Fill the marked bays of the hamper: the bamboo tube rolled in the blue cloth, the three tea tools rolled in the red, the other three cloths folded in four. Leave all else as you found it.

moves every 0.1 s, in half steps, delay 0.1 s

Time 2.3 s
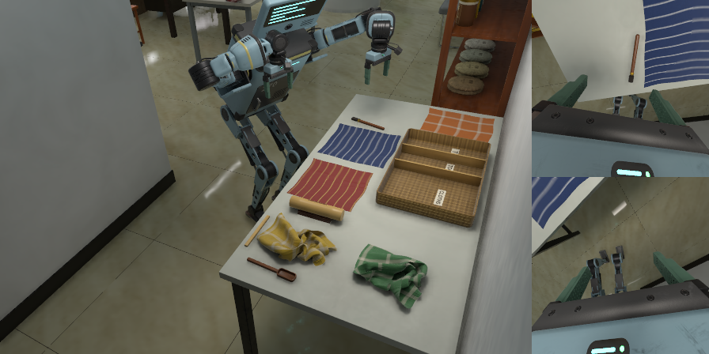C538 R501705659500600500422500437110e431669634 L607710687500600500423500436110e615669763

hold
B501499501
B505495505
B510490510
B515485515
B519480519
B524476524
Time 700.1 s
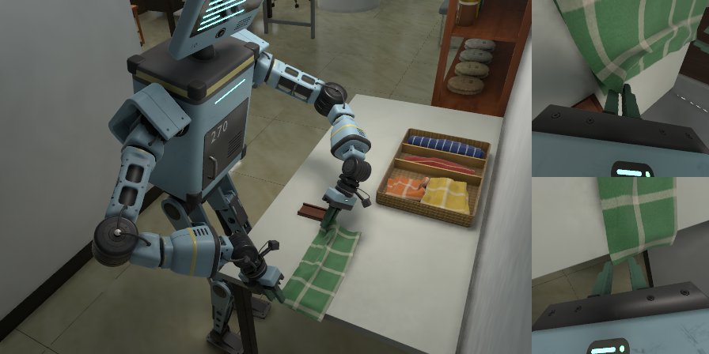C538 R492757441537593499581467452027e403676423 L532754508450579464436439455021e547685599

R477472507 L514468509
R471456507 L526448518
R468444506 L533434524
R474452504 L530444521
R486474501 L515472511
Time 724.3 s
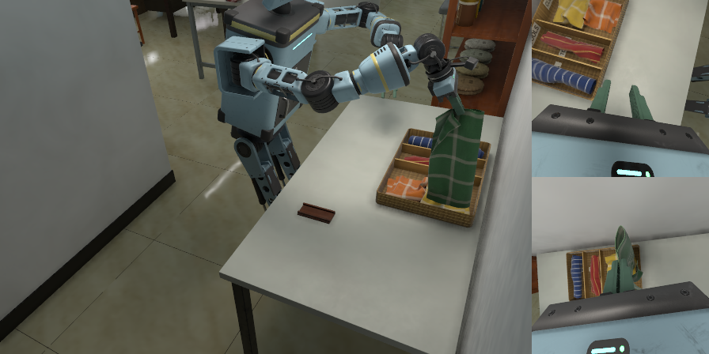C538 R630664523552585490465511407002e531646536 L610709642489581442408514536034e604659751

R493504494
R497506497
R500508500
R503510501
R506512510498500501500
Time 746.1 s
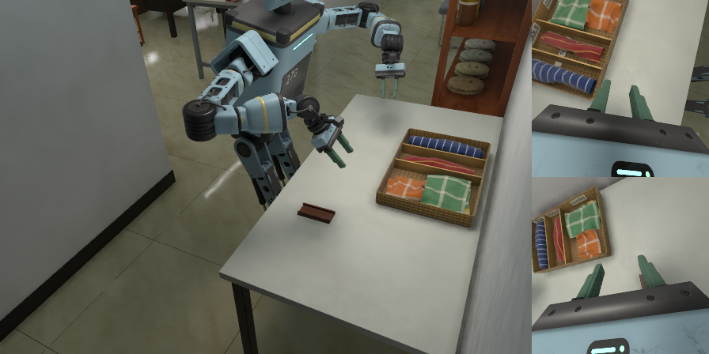C538 R552701527558580486455518412060e445654519 L610709642489581442408514536034e604659751

hold
hold
hold
hold
hold
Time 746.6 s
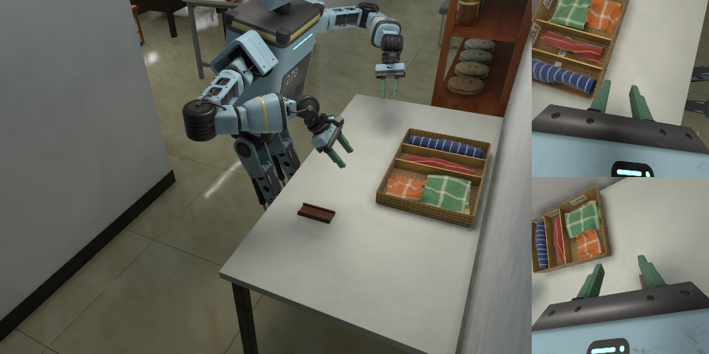C538 R552701527558580486455518412060e445654519 L610709642489581442408514536034e604659751

hold
hold
hold
hold
hold
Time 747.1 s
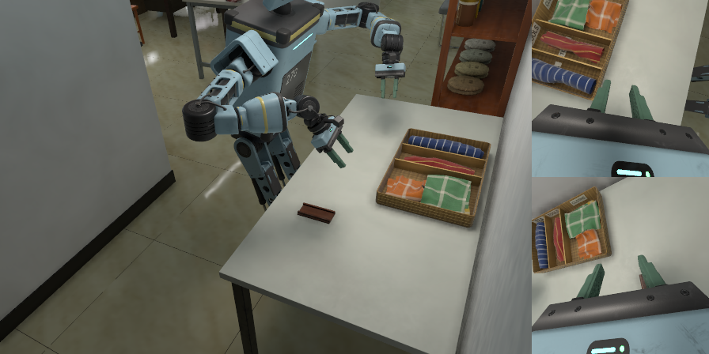C538 R552701527558580486455518412060e445654519 L610709642489581442408514536034e604659751

done
